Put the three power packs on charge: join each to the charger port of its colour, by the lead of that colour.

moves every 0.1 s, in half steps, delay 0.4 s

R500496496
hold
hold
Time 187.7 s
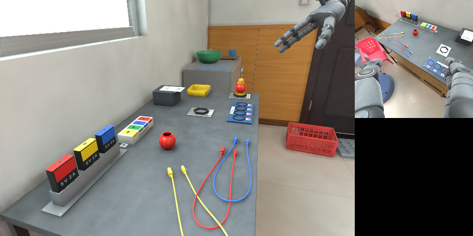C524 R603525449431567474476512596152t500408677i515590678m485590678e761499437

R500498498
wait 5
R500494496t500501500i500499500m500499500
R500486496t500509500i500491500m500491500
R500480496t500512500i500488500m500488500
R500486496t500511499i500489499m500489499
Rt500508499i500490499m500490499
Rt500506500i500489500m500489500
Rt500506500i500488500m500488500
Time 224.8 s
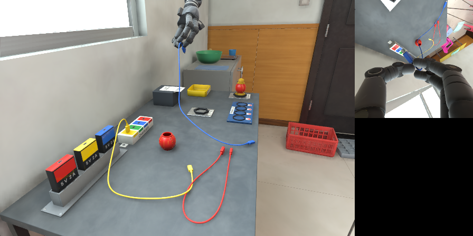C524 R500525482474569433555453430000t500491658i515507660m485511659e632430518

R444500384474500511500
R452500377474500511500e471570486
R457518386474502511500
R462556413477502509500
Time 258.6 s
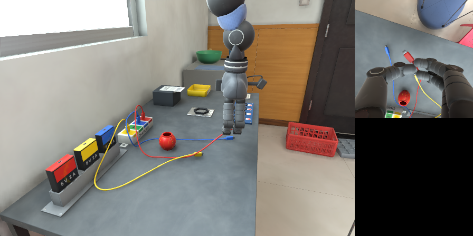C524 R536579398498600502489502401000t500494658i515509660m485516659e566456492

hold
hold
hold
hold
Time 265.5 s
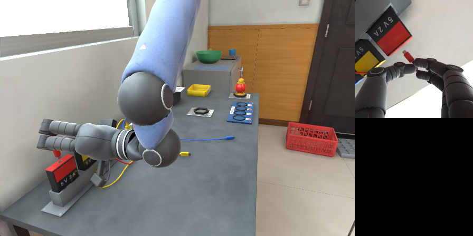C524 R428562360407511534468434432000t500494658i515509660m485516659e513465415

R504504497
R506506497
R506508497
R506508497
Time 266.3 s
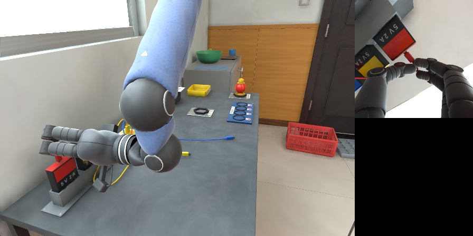C524 R429565359407512534467434433000t500494658i515510660m485516659e513466413

hold
hold
hold
hold
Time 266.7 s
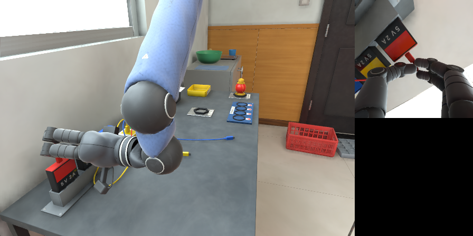C524 R429566359407512534467434433000t500495657i515510660m485517659e513466413

hold
hold
hold
R502512496
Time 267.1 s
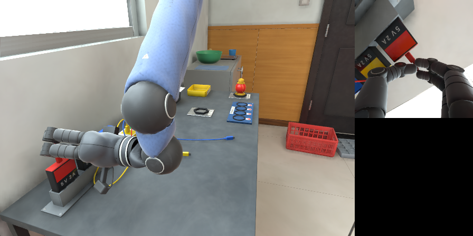C524 R429567359407512534467433433000t500496657i515511660m485517659e513466413

R502514496
hold
hold
R502514496
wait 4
R502510496
R502504496
R503500494e503514494
R505496495e503512494
R504492497e502504496
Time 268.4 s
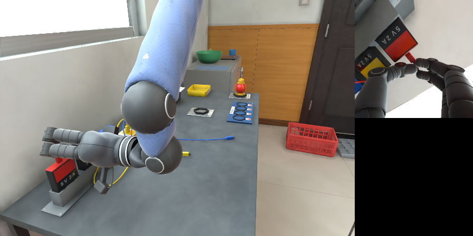C524 R429567359407512533467433433000t500496657i515511660m485517659e512466412

R502492498e500498496
R502492498e500498496
Re499496494
R502498496
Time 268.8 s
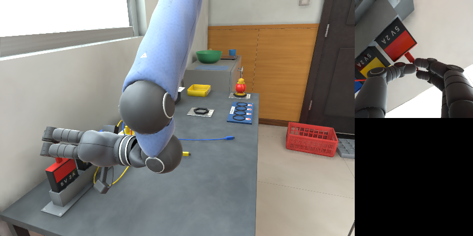C524 R429566359407513533467434433000t500494658i515509660m485516659e513467413

R502504496
hold
hold
hold
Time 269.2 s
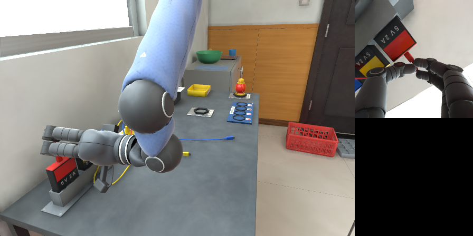C524 R429565359407512534467434433000t500494658i515509660m485516659e513468414

Rt500500499i500499499
Rt500494500i500503500m500502501
Rt500488501i500509500m500503501
Rt500486501i500510501m500504501
Rt500490501
hold
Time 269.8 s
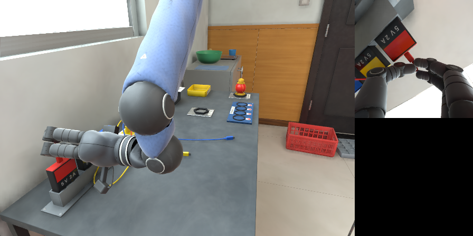C524 R429566359407512534467434433000t500494658i515509660m485516659e513468413

hold
hold
hold
hold
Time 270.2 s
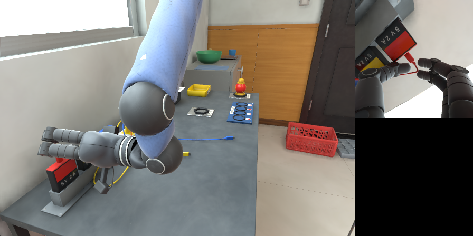C524 R429566359407512534467434433016t500480659i515518660m485519660e513468413

R513490494t500502500i500499500m500498500
R528480487
R545470481
R555462482500502500500
R558460501491504491500
R556466521482504482500
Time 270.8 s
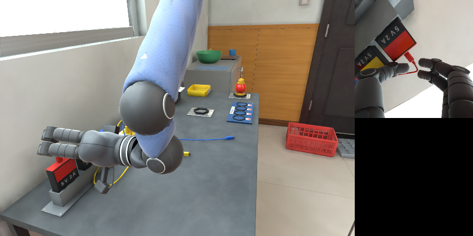C524 R430566359407512534467434433018t500479659i515519660m485519660e514469414

R545476524477504475500
R534488516471506470500
R529492512469504470500
R527492509471500472500
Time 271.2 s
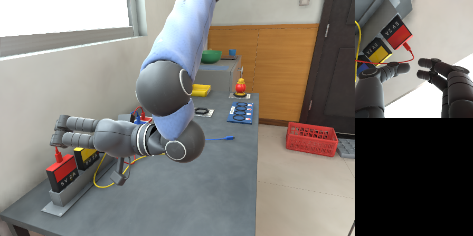C524 R440559357408517535463433435015t500480659i515518660m485518660e522479430

R523490509471500474500e568568535
R523490511471500474500e561570515
R526488515463496469500e553540525
R534492522458494465500e550506552
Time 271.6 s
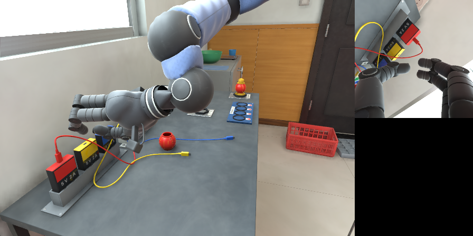C524 R449556362416544533446432452015t500480659i515518660m485518660e539494449

R537492529454490464500e561488576
R539492531450486464500e576490584
R542494533448480467500
R548494536449476474500
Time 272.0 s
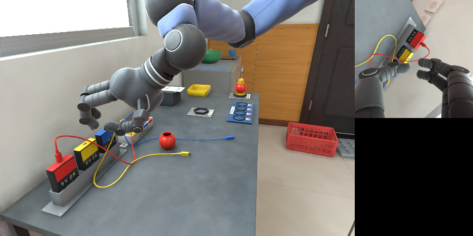C524 R454556366428568517431435468015t500480659i515518660m485518660e555511453

R561496546448474482500
R574498553453472488500
R589498561474474495500
R597502562500478500500
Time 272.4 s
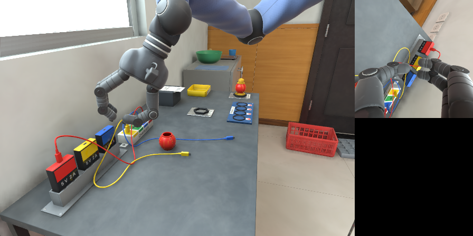C524 R464556372449585483417447482015t500480659i515518660m485518660e570510469

R594518554527482495500
R580534542544482489500
R547536526542484487500
R521534513532488486500
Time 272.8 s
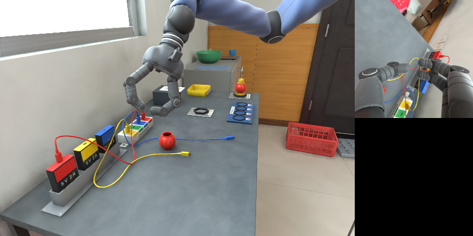C524 R480555383464579451415450481015t500480659i515518660m485518660e596510485

R513532506528490485500e428454493
R514532504528490485500e419424504
R510532503526490483500e411414499
R506534499522490483500e409418487
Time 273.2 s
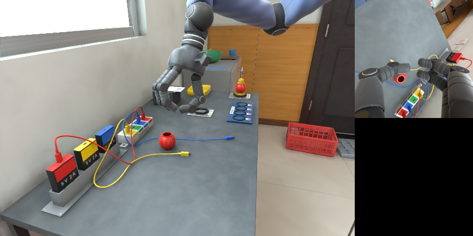C524 R497561393474591467417462460015t500480659i515518660m485518660e597504490

R502534498522490483500e406422476
R502538500523492481500e407432467
R500546500521492480500e410438459
R500550498516492482500e421448456
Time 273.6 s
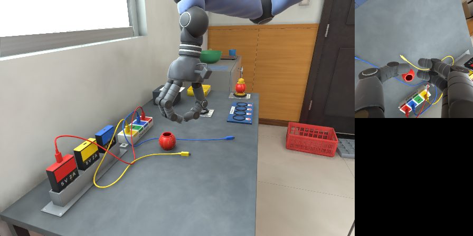C524 R500569395487598484417480448015t500480659i515518660m485518660e580491489

R500542498509496489500e450470468
R500526498e482492486
R502512498e496498498
hold
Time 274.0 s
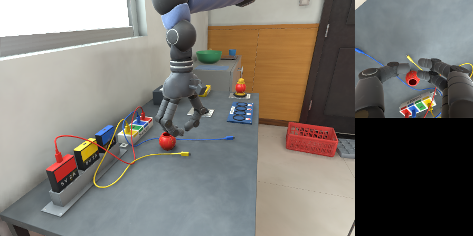C524 R501579396501600499419500441015t500480659i515518660m485518660e560475482

hold
hold
hold
hold
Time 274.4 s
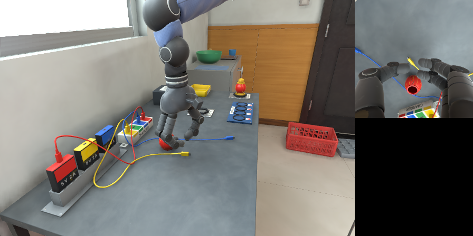C524 R501586396506600503421507440015t500480659i515518660m485518660e553471478

hold
hold
hold
R500496500
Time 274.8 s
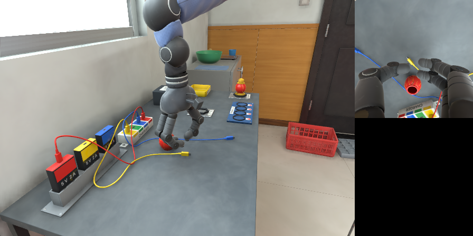C524 R501586396506600503421506439015t500480659i515518660m485518660e553471478

hold
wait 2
R498508504e496488500
R492518513e490474499
R487528521e490470501
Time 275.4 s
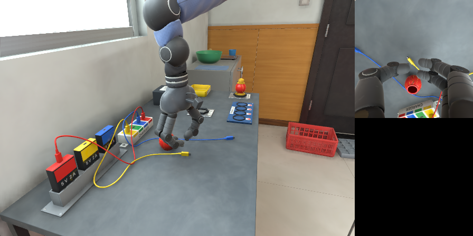C524 R501586396506600503421506440015t500480659i515518660m485518660e553471478

R485534524e492474501
R490532519
R495528511
R500524502
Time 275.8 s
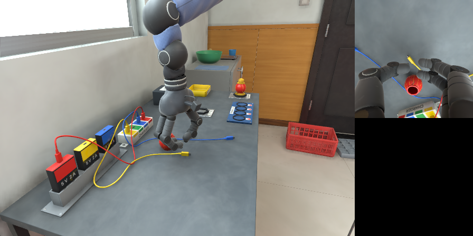C524 R499589398506600503421507439015t500480659i515518660m485518660e552468478

R500518498
R500514498
R502512498
R502508496
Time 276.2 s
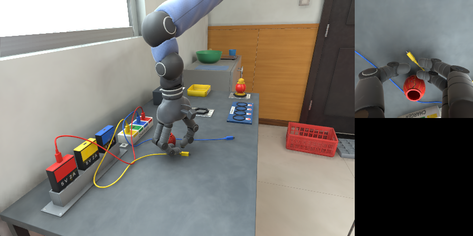C524 R497597402506600503421507440015t500480659i515518660m485518660e551466477

R502504496
Rm500501501
hold
Rm500502502
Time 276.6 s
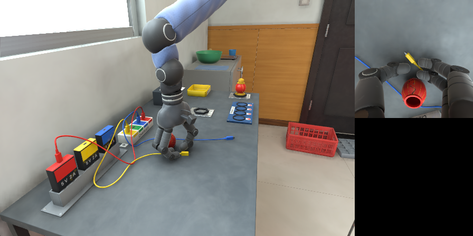C524 R497600402506600503421506440015t500480659i515518660m485517659e551468477

hold
Rm500502503
hold
Rt500504500i500496500m500498502
Rt500505500i500495500m500497502
Rt500505500i500495500m500496501
Rt500504500i500495500m500501501
R504504498t500504500i500495500
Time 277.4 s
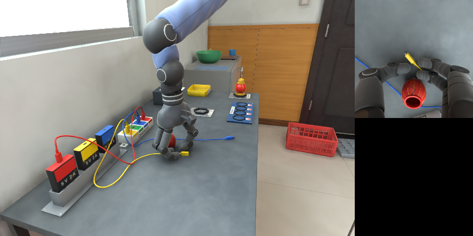C524 R497600402505600503421506440015t500481659i515518660m485517659e551469477

Rt500504500i500495500
Rt500504500i500495500
Rt500504500i500500499
Rt500504499i500500499
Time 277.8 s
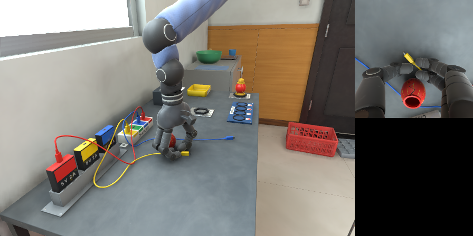C524 R497600402505600503421506440005t500487659i515512660m485516659e551469477

Rt500505499
Rt500500499m500501501
Rt500503497i500495497m500497499
Rt500501498i500496498m500498500
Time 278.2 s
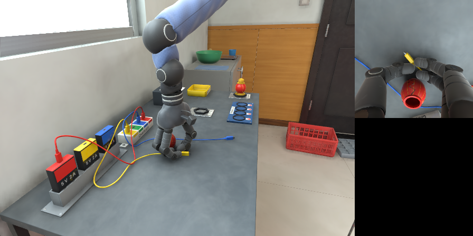C524 R497600402505600503421506440000t500491659i515510661m485516659e551469477

hold
R504500498
R504492498
R504482498
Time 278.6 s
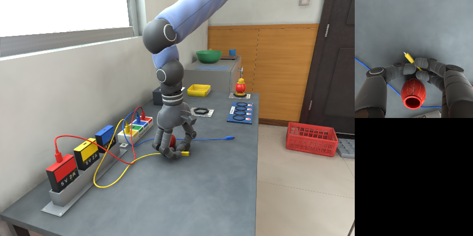C524 R497601402505600503421506440000t500493657i515509660m485515658e551469477

R500472498
R500462498e496476503
R502450498e491456505
R502440498e486438502
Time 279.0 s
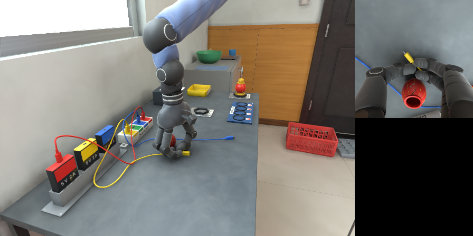C524 R497600402506600503421506439000t500493657i515509660m485515658e551469477

R500436498e488440503
R500440496e495454505
R502454498e498466504
R502468500e494468499
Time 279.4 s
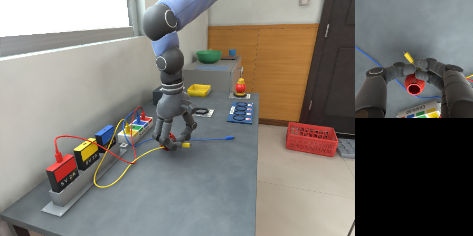C524 R497591402505600503421506439000t500493657i515509660m485514659e551462478

R502484500
hold
hold
R500482496498498500500
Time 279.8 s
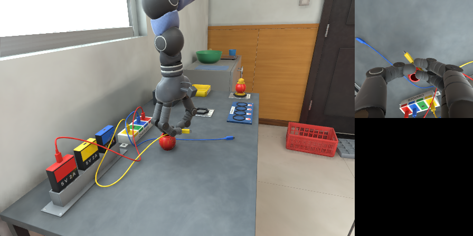C524 R497580402505600503421506439000t500493657i515509659m485514659e549451479

R500462498492492503500
R502440500483484508500
R504426500476476511500
R502414500468470514500e588472569
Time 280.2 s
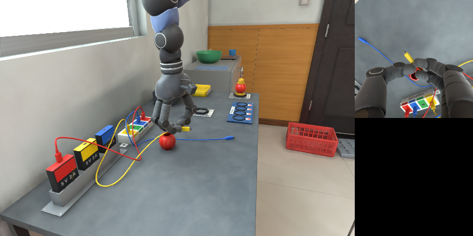C524 R497578402506600502421506439000t500493657i515509659m485514659e549448479

R496410498463464520500e602472573
R483416492461460525500
R469428486458460529500
R454442480460462533500
